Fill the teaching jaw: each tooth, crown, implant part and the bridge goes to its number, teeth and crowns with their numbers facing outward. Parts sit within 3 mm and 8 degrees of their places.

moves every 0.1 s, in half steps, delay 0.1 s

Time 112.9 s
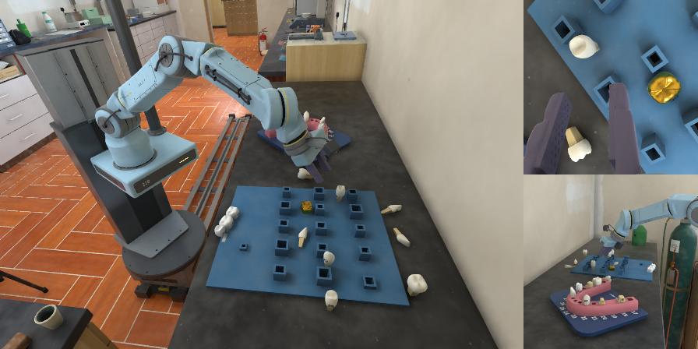C538 R527606365550585481444515419032e442546429

R475506374470522490500
R472506374469522488500
R471504375470522487500
R476504401475518488500
R483504428480512491500
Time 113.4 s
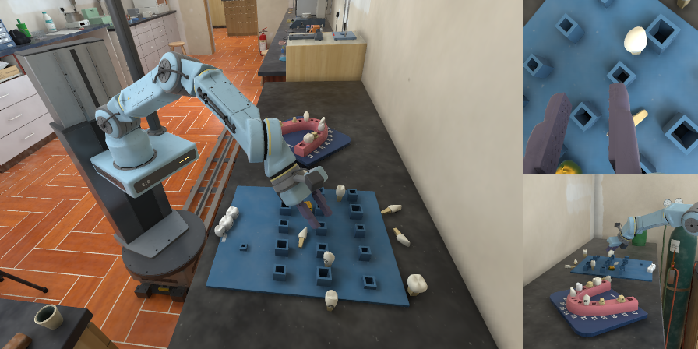C538 R519607330551570450428502430032e443555419

R492500460486506494500
hold
R500500497
R500500500
hold
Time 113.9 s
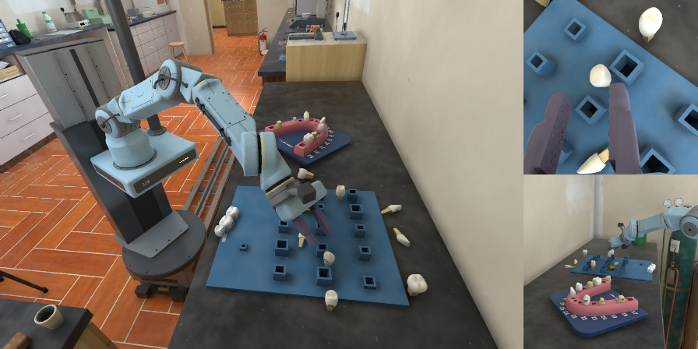C538 R517608323551564442425499433032e443558415

R500506500500502500500
R503516500
R504522496500502500500
R509520489
R512518486
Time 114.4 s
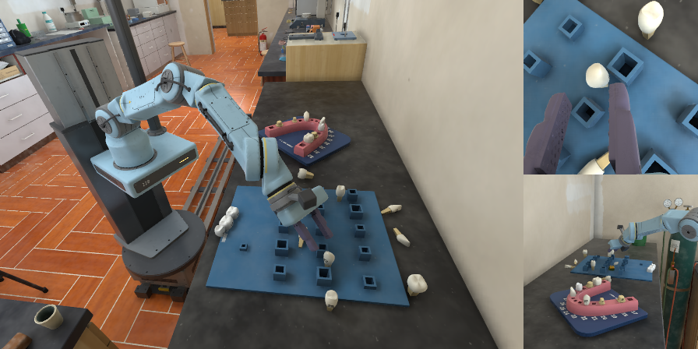C538 R518611322550564442424499435032e444560415

R514518486
R513516485
R513516485
R511514492
R511508497
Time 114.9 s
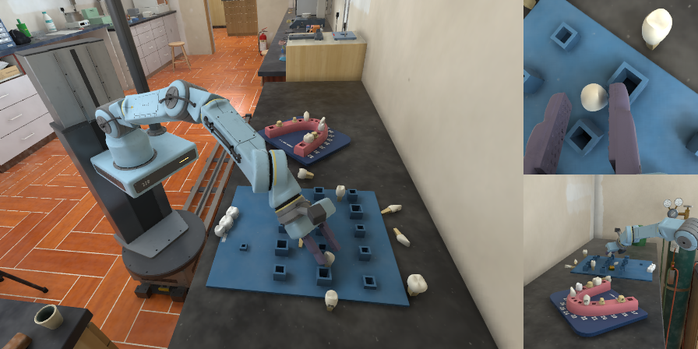C538 R522616318550564442424499435032e445570411

R507502499500500500500
hold
R500500500
R501500501500500500468
R501500501
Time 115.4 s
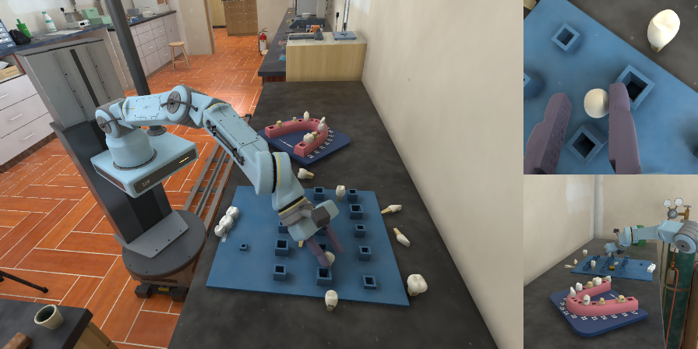C538 R523616318550564442424499435032e446573410

hold
hold
hold
hold
R499494499
R499486499
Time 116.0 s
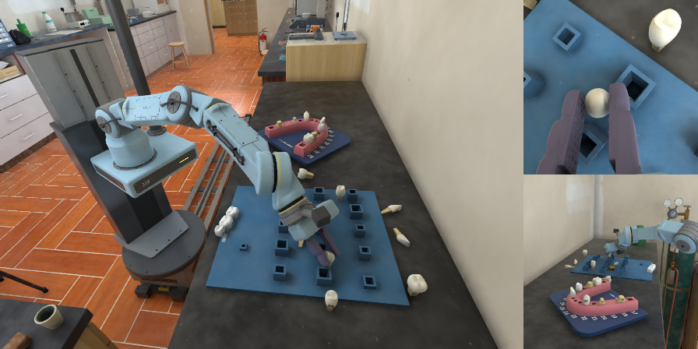C538 R523616318549564442424499435020e446573410

R499472501
R497464506499498504500
R488464520495490518500
R480470536490482535500
R469484558488472551500
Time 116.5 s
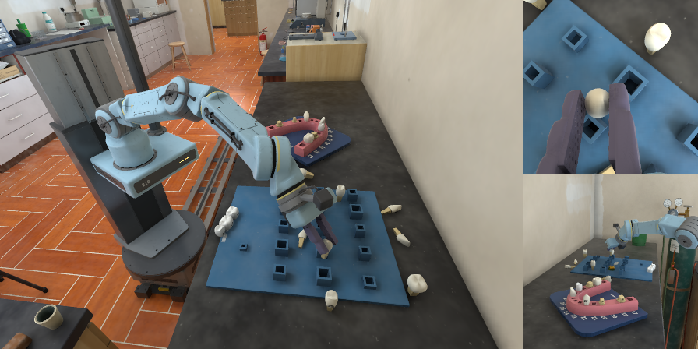C538 R521608321546567442428490431020e445568411

R458498572486462563500
R451504576489458569500
R451508578490458571500
R451512578495456569500
R448514581499452568500
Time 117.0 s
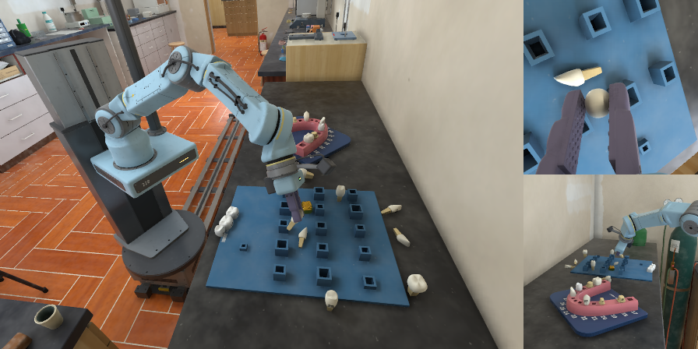C538 R509609341522582447477451416020e446554428

R445516581505450568500
R445518584507450568500
R448518584510450565500
R446518585513448565500
R445518584517450564500
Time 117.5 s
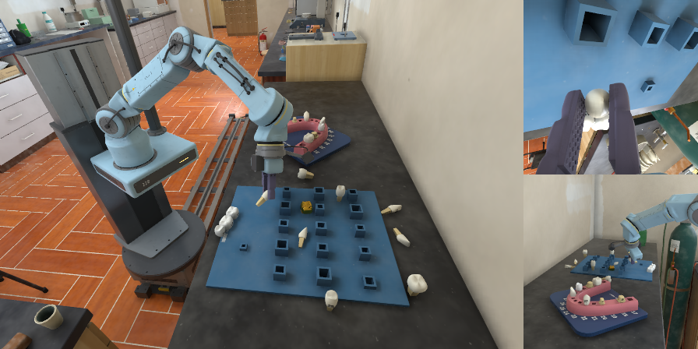C538 R494613363492589455548464420020e445545442

R452518577519454557500
R462514562518464544500
R477508539512478527500
R487506518507490516500
hold
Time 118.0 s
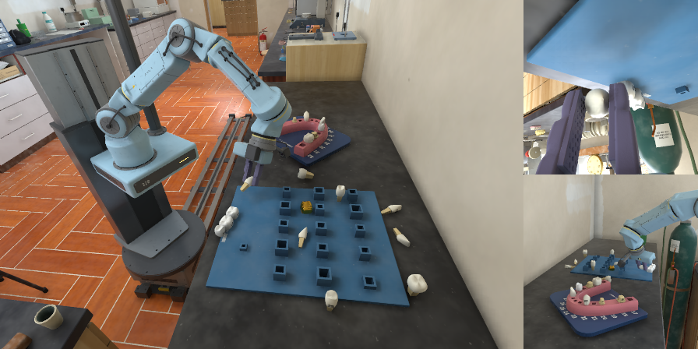C538 R484616379471587461579499439020e444541450

hold
hold
R501514499
R501528499
R500532500499500499500
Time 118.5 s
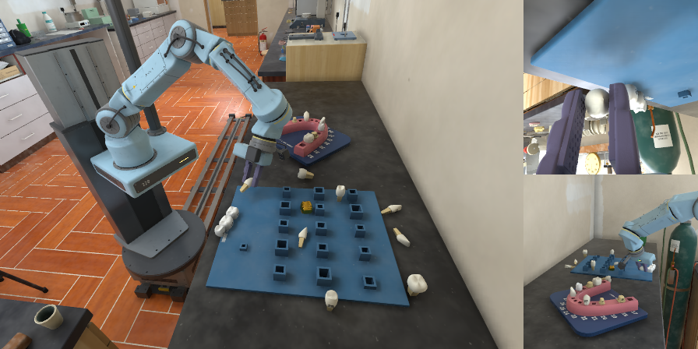C538 R484618379470587461580501439020e445542450

R499528501
R499524501
R500516500
R500506500
hold
